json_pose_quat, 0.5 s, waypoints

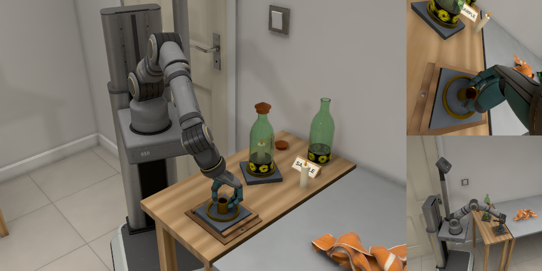R 536 111 52, -5 -21 -98, 22 95 -21, 24, tips 12 18 104, 20 55 105, 6 55 105. Base. Camera 1392 -170 774, -84 23 -50, 28 96 -4
{"arm": {"position": [0.536, 0.111, 0.052], "rotation": [0.012, -0.111, -0.988, 0.105], "gripper": 0.024, "thumb": [0.012, 0.018, 0.104], "index": [0.020, 0.055, 0.105], "middle": [0.006, 0.055, 0.105]}, "base": [0.000, 0.000, 0.000]}

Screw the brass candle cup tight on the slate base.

{"arm": {"position": [0.538, 0.107, 0.051], "rotation": [0.075, -0.697, -0.709, 0.076], "gripper": 0.009, "thumb": [0.015, 0.040, 0.098], "index": [0.018, 0.045, 0.102], "middle": [0.005, 0.043, 0.101]}}
